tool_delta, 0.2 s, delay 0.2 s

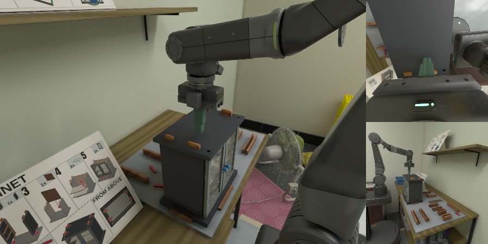R 41 302 524, 0 100 -1, 85 0 -52, 0. Base. Camera 614, -1 48 88, 100 2 0

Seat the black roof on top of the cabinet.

R500500508500500500500 B500500500
